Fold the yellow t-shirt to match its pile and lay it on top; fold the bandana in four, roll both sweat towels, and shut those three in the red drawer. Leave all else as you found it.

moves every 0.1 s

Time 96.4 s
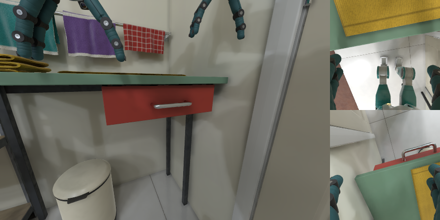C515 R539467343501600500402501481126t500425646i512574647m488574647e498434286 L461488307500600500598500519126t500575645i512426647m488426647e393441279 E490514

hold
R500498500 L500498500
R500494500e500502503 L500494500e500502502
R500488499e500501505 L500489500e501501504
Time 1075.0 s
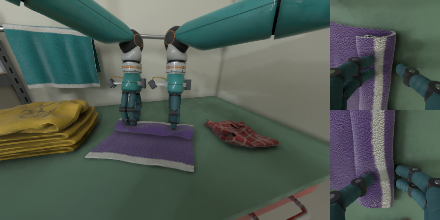C524 R510548330497598478510522597033t500474646i512524647m488525646e562480289 L474547334498597476510524597032t500525645i512476646m488476647e438467288 E500524

R500508499 L500509499e503507500
Lm500499500
R500502500
Li500499501
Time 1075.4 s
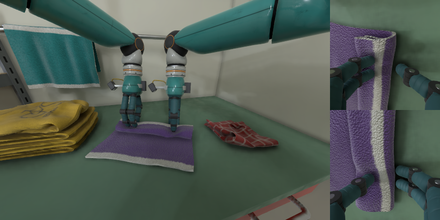C524 R510549330498597478510522597033t500475645i512524647m488525646e561482289 L474548334497597475510525596032t500525645i512476646m488476646e439469288 E500524

L500502500
R500500501500500500500t500504500i500495500m500496500 Lt500496500i500503501m500503501
R500500500t500505500 L500501499501500500500t500495500i500504500m500504500
R499500498500500500500i500494500m500495500 L500501498502500500500t500495500i500504500m500504500
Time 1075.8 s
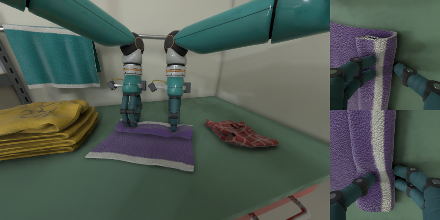C524 R510549330498597477510523597027t500477646i512520647m488521646e561482289 L474548334497597476510524596026t500522645i512479646m488478646e439469288 E500524

Rt500505500i500494500m500495500 L500501498t500495500i500505500m500505500
R500500499499500500500t500505500i500494500m500495500 L499501499t500495500
R500500498t500505500i500494500m500495500 L500501499500500500500t500495500i500504500m500504500
R500500498t500506500i500494500m500495500 L500501499t500495500i500504500m500505500
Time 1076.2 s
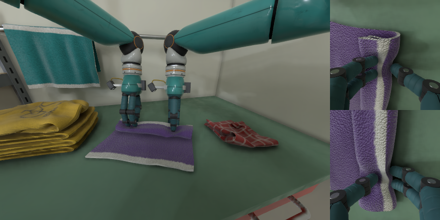C524 R509549329498597476509524597017t500481646i512514647m488516647e561482289 L474547333497597476510524596017t500516646i512482646m488482646e437468288 E500524

Rt500506500i500494500m500495500 L500501499t500495500i500504500
R500501499t500506500i500494500m500495500 Lt500495500i500504500m500505500
R500501500501500500500t500507499i500493499m500494500 Lt500494500i500505500m500505500
Rt500502499i500493499m500494500 L500502501502500500500t500494500m500505500
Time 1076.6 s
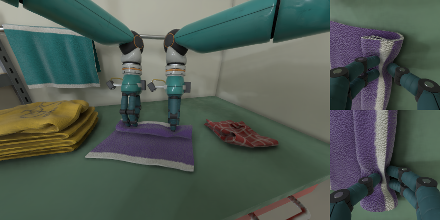C524 R509549329497597477509524597009t500485647i512510648m488512647e562481289 L474547332497597476510524597010t500511646i512485647m488484647e437467288 E500524

R501501501501500500500i500493499m500493499 Lt500494500i500505500m500506500
Ri500493499m500493499 L499502501t500493499i500506499m500507499
Ri500493499m500493499 Lt500492499i500507499m500502499
Ri500493499m500493499 Lt500495498i500504499m500505498
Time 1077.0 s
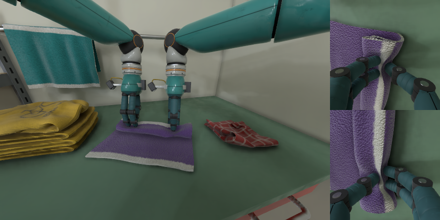C524 R509549329497597477510523597007t500482647i512505648m488507647e562481289 L474547332497597477510523597006t500508647i512486648m488484648e437467288 E500524

Rm500493499 Lt500491496i500507498m500509497
Rt500505498i500496498m500497499 Lt500487493i500511496m500513496
Rt500510496i500493496m500495497 Lt500487493i500512495m500514495
R500502500t500514495i500490495m500492496
Rt500514495i500489495m500491496 Li500511496m500512496
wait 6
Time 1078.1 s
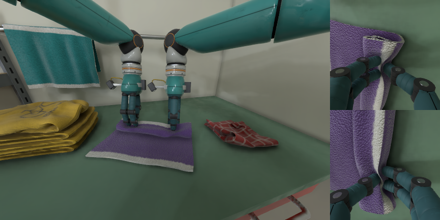C524 R509549329497597477510523597002t500484646i512503647m488503646e562481289 L475547332497597477510523597002t500506646i512487647m488487647e437467288 E500524

R500500498506500499500 L498502500507500499500
R500499495512500498500 L498501498513500499500
R500498493514500498500e523489500 L498500496514500498500
R500498494514500499500 L499500496514499498500
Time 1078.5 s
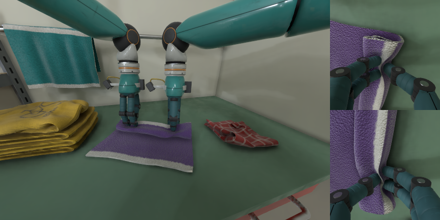C524 R509548327499600491510509599002t500485646i512504647m488504647e569479290 L474546332499600490511510599001t500506646i512487647m488488647e429461286 E500524

R500496495514500499500 L499497496514499498500e482477493
R500493495513500499500 L499494495514500498500
R500492494513500499500 L499492494514500499500
R500492493513500498500 L498492494513500499500
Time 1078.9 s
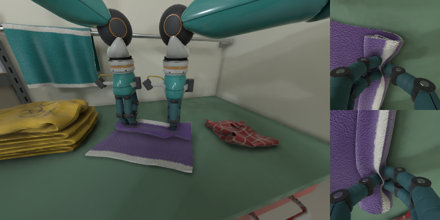C525 R509545326501599511510489599001t500486645i512504648m488504647e576474289 L474544330501599511510489599001t500506646i512488647m488489647e422451283 E500524

R500493492512500498500 L499493493512500498500
R499494492511500499500 L499494492512500498500
R499495492512500499500 L499495491512500498500
R500496491513500499500 L499496490512500498500
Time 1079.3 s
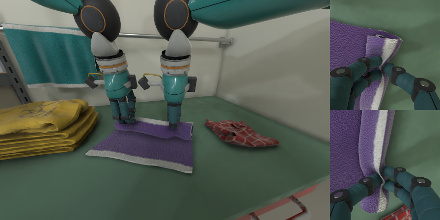C525 R509542323503595530510470595001t500486645i512504648m488504647e578471289 L474541327503595530510470595001t500506646i512488646m488489647e418445279 E500524

R500498490513500498500e499494500 L498498489512500499500
R499499490513500498500e496495500 L498498490513500499500
R499500490513500498500 L498500490513500498500
R499501490513500498500 L498501490513500498500
